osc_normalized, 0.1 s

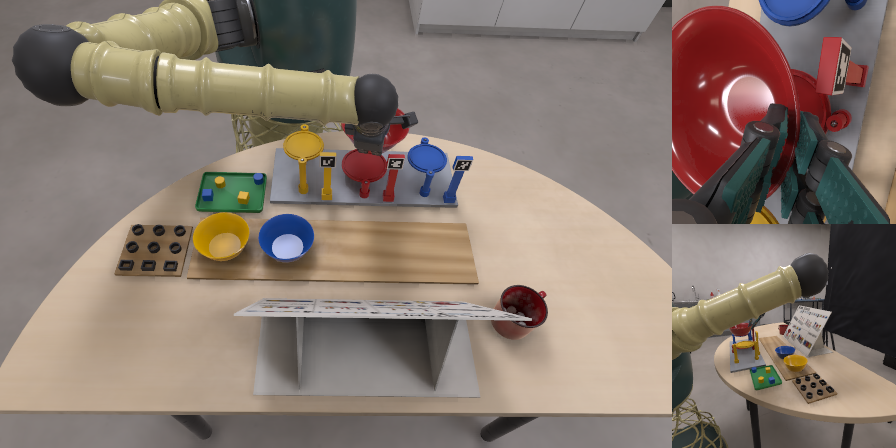R 550 7 177, -41 27 -87, 73 -47 -49, 8. Camera 1148 -331 827, -53 24 -81, 36 93 4

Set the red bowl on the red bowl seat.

[-0.005, -0.025, -0.087, 0.001, -0.002, 0.003, 1.00]
